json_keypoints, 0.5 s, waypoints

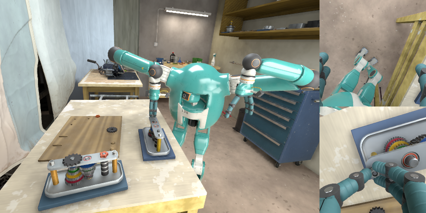R 361 -194 129, 1 0 -100, 96 29 1, 1, tips 0 -10 145, 12 7 146, -12 8 147. L 358 231 218, 0 0 -100, 69 -73 0, 126, tips 0 75 145, 12 -74 147, -12 -74 147. Base. Camera 1170 75 503, -90 -26 -36, -30 95 7
{"right": {"points": [359.3, -193.8, 248.6, 350.8, -196.6, 128.4, 370.7, -190.6, 128.7], "thumb": [0.0, -9.9, 145.1], "index": [11.5, 7.5, 145.9], "middle": [-11.5, 8.5, 146.6]}, "left": {"points": [358.3, 230.5, 337.7, 408.5, 177.9, 217.5, 308.3, 284.1, 218.0], "thumb": [0.0, 75.1, 145.4], "index": [11.5, -74.1, 146.5], "middle": [-11.5, -74.1, 146.5]}, "base": [0.0, 0.0, 0.000]}

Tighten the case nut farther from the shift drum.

{"right": {"points": [360.7, -191.4, 248.4, 355.1, -184.3, 128.3, 369.1, -198.6, 128.5], "thumb": [0.0, -1.1, 141.3], "index": [11.5, 2.3, 144.2], "middle": [-11.5, 1.2, 143.5]}, "left": {"points": [358.3, 230.1, 337.5, 408.4, 177.6, 217.3, 308.1, 283.8, 217.8]}, "base": [-0.1, 0.0, 0.000]}
